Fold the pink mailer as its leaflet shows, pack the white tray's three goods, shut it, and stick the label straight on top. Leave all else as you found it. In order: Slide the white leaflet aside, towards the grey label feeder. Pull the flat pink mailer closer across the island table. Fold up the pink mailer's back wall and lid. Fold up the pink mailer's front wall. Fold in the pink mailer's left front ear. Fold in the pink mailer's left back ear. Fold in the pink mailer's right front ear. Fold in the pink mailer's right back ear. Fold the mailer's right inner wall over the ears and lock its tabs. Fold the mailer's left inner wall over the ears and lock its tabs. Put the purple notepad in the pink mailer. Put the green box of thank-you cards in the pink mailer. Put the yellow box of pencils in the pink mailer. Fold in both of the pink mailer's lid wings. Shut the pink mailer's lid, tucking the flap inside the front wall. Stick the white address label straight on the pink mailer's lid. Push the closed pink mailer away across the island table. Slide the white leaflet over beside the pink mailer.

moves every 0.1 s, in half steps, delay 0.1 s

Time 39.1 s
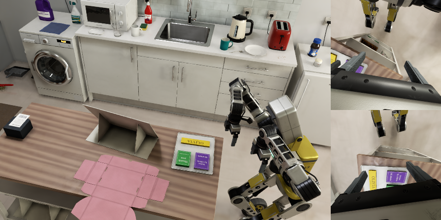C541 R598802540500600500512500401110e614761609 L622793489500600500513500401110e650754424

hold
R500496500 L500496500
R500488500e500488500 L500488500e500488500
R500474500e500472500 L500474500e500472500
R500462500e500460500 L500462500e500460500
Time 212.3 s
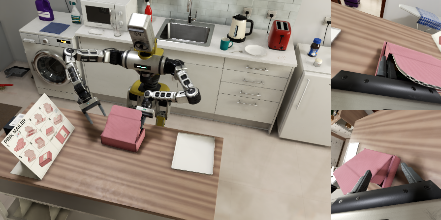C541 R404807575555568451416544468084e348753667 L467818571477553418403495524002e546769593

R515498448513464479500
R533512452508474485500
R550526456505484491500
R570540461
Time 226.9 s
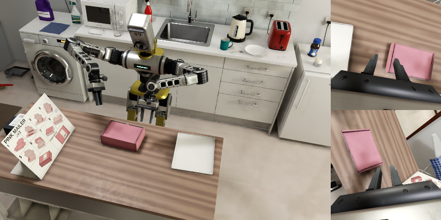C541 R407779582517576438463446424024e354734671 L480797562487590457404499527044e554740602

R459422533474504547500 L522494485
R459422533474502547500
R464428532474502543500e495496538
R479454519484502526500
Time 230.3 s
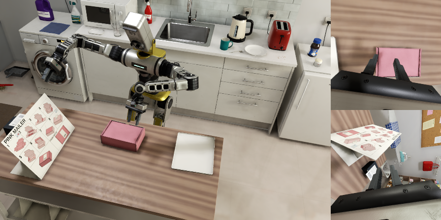C541 R319762612466548419481412456024e347754726 L458796559481591464411500546044e540742588

R376510510494502503500
R394518508494502503500
R416528507494502503500
R441542502
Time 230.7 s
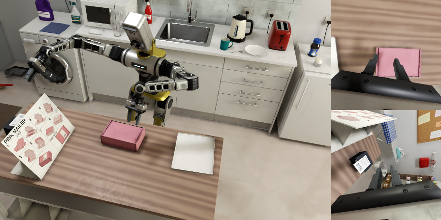C541 R293764615464543417483410461024e347755722 L458796559481591464411500546044e540742588

R460558501
R478584501
R490608501498500502500
R496624501
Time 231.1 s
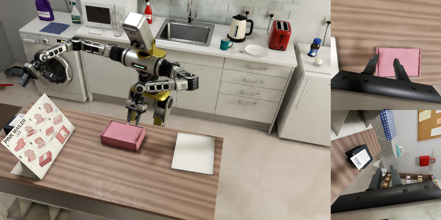C541 R283777615464541416483409462024e346758719 L458796559481591464411500546044e540742588

R500626500
R502614500
R500602500
R500582500
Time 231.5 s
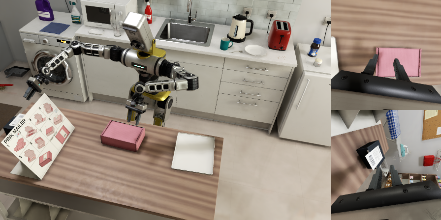C541 R283802615463540416484408463024e345765718 L458796559481591464411500546044e540742588

R500546500
R502514500
R502500500
hold
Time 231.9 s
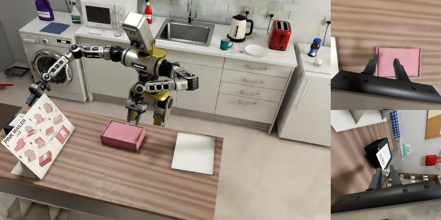C541 R283813615463540416484408463024e345771716 L458796559481591464411500546044e540742588

hold
R494522483498500502500
R486544466494500503500
R483554461492500503500
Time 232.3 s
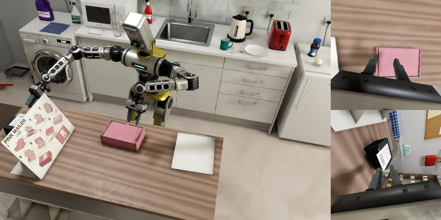C541 R282816613463539416485408464024e345772715 L458796559481591464411500546044e540742588

R482542465492500503500
R484526466
R485514462
R488504468500500500476
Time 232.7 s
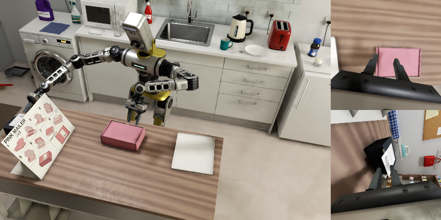C541 R278824605463534414487406468024e346785705 L458796559481591464411500546044e540742588

R494496485
hold
hold
hold
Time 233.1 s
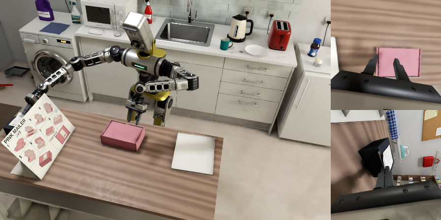C541 R277822602463533413487406469000e346786699 L459796559481591464411500546044e540742588

hold
hold
R501486508e496490516
R502462514e494476531
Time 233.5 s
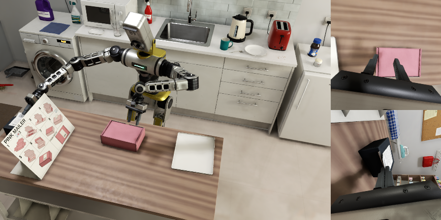C541 R277822602463533413488406469000e346786699 L458796559481591464411500546044e540742588

R503442521502500498500e489454537
R507442523506500497500e489444535
R505448521509500495500e491444525
R504444519509500495500e495446524
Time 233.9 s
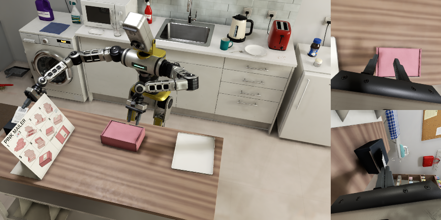C541 R278812606463537415486407466000e344778706 L458796559481591464411500546044e540742589

R502412512506500497500
R501382504
R500364500
R500362500
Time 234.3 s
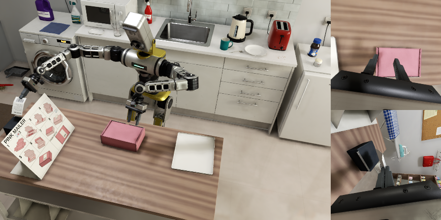C541 R279791608464541416484409463000e344766710 L458796559481591464411500546044e540742588

R502362500
R506366499
R518386498
R533410498502500500500
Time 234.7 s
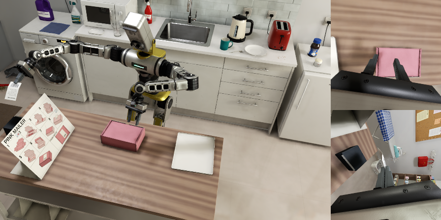C541 R280763608464541416484409463000e344757709 L458796559481591464411500546044e540742589

R551436499504500499500
R569454499e505478525
R597472501504498499500
R623486500506498497500
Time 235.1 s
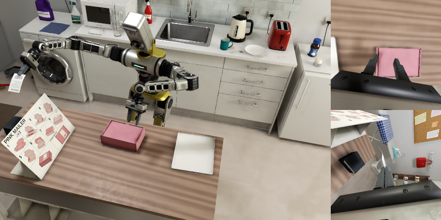C541 R292750608464543417483410460000e345752711 L458796559481591464411500546044e540742588

R635494500509498495500
R637496498509498495500
R639496498508498497500
R639496500508498497500e504480499
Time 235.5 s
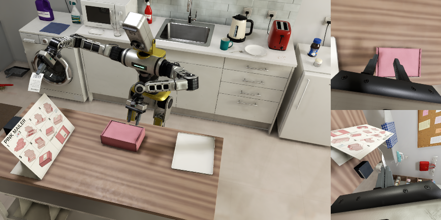C541 R320748608466548420481413455000e346751717 L458796559481591464411500546044e540742588

R641496500509498495500e506470489
R641498498509498495500e507462479
R639498498509498495500
R638500496509498495500
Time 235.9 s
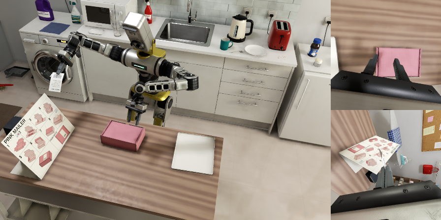C541 R350747608467554422480416450000e347745715 L458796559481591464411500546044e540742588

R632510491
R625522484504500499500e522446442
R616542475e525448431
R607560466500502500500e529458417
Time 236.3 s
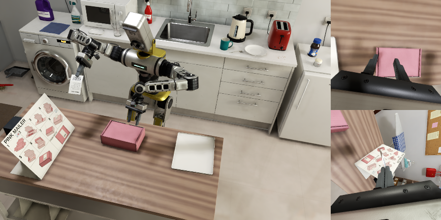C541 R378750606468557424479418447000e351735705 L458796559481591464411500546044e540742588

R598578458496502499500e535470402
R593586454494502501500e543478391
R593588452494502501500e552488380
R591590451496504501500e565502373
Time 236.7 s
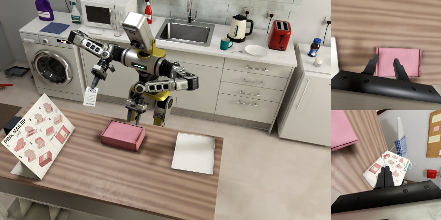C541 R399766597466554423479416450000e358727684 L458796559481591464411500546044e540741588

R589590451496504501500e575516375
R591588451494504501500e584528380
R591588451494504501500e599528390
R591590451494502501500e606536403
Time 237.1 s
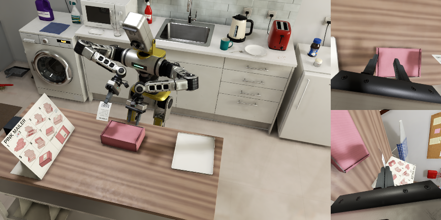C541 R418785586463551423478414454000e374730658 L458796559481591464411500546044e540742588

R591588451494502503500e604554413
R585582455494502503500e598566428
R554552471
hold
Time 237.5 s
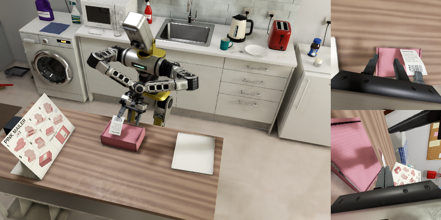C541 R437803576460547421479412458000e397741639 L458796559481591464411500546044e540741588

hold
hold
hold
hold
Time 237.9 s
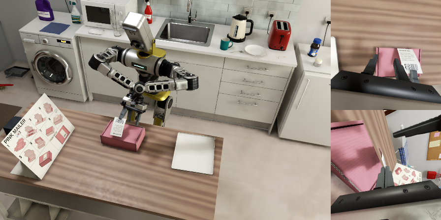C541 R437804576460547421479412458000e399743637 L458796559481591464411500546044e540741588

R500500500
R500500498
hold
hold
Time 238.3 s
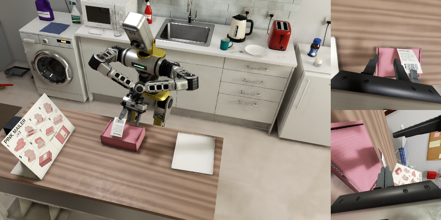C541 R437804576460547421479412458000e399743637 L458796559481591464411500546044e540741588

hold
R503526508496500501500 L496520497513494494500
R506550515491500505500 L491538495526486489500
R505562521489500507500 L487548492532484486500
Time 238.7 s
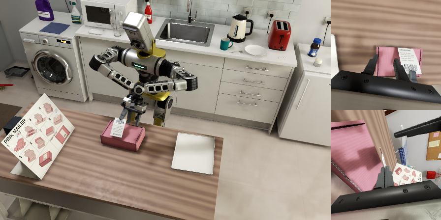C541 R438808577460545420480411460000e400744637 L458798559485594469410500543044e539742588

R505558523487500506500 L489548494532484486500
R507558523487500504500 L488548496532484488500
R507556521491500505500 L484546498530486488500
R504536513496502503500 L466544512519492492500
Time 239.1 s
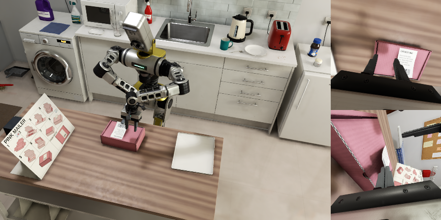C541 R439820581458536416484407468000e406753633 L455809557496600491405499531044e527746584

L445542531
L436540542
L434540542
L440538539
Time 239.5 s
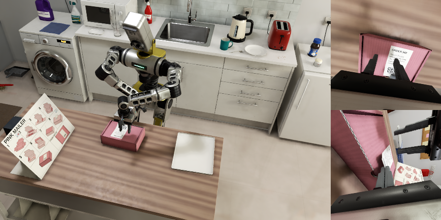C541 R439823582457534416485406469000e409757632 L444818564499600497404500529044e515750582

L449536534
L469532520
L489528507
L500518500
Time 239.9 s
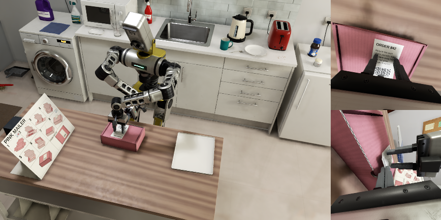C541 R439823582457534416485406469000e409757632 L435825569499600497404500529044e505754582

L501510496
L496510483
L492508469
L489508458
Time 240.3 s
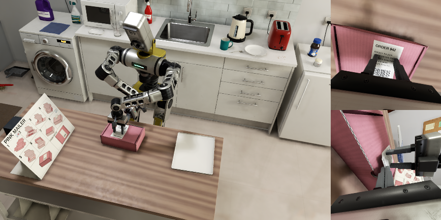C541 R439823582457534417485406469000e408757632 L434826568499600497404500529044e504755582

R502500502498498500510 L489508458
R501498504498498498509 L494508471
R502498502
hold
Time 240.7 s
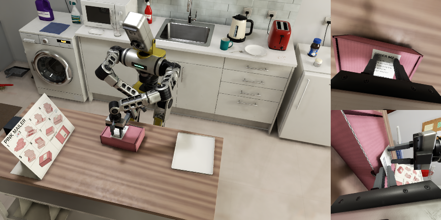C541 R439823583458534416485406470008e408757632 L433826562499600497404500529044e501756583

R500500500
R505500509
R511498522
R514496528
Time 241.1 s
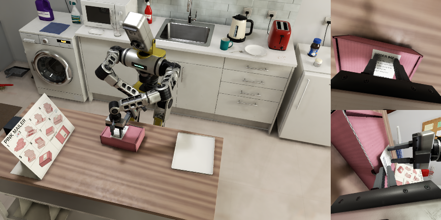C541 R440822584458534416485406470008e408757632 L433826562499600497404500529044e501756583

R512498528502500500500
R510502534510494497500
R505508537517486494500
R501518526513488494500
